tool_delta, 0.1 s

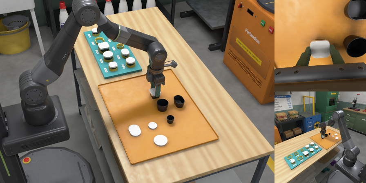R 95 1153 1288, 0 100 0, 35 0 -94, 49. Base. Camera 2015, 0 67 74, 100 -1 0

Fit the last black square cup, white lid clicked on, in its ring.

R500500502500500500490 B500500500
